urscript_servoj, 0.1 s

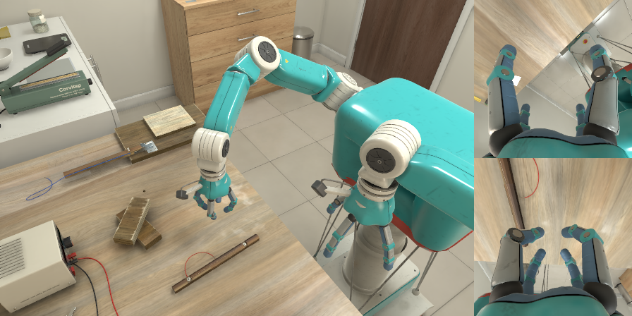R joints 127 42 -119 75 -48 72 -9, 565 -164 103, 0 0 -100, -65 -76 0, 41, tips 0 -27 123, 27 0 123, 0 27 123, -27 0 123. L joints 124 58 -76 99 -57 100 -19, 419 149 255, 0 1 -100, 0 -100 -1, 126, tips 0 73 123, 73 0 123, 0 -73 123, -73 0 123. Torso joints 246. Camera 805 364 797, -37 -64 -67, -86 51 -1
servoj([2.2109, 0.7388, -2.0777, 1.3063, -0.8375, 1.2487, -0.1540]) # right
rq_move(173) # right
set_thumb([0.000, -0.027, 0.123]) # right
set_index([0.027, 0.000, 0.123]) # right
set_middle([0.000, 0.027, 0.123]) # right
set_ring([-0.027, 0.000, 0.123]) # right
servoj([2.1722, 1.0188, -1.3334, 1.7303, -0.9985, 1.7478, -0.3309]) # left
rq_move(0) # left
set_thumb([0.000, 0.073, 0.123]) # left
set_index([0.073, 0.000, 0.123]) # left
set_middle([0.000, -0.073, 0.123]) # left
set_ring([-0.073, 0.000, 0.123]) # left
set_torso([0.246])

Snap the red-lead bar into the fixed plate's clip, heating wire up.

servoj([2.1748, 0.6192, -2.0383, 1.2326, -0.8004, 1.2828, -0.1134]) # right
set_index([0.026, 0.000, 0.123]) # right
set_middle([0.000, 0.028, 0.123]) # right
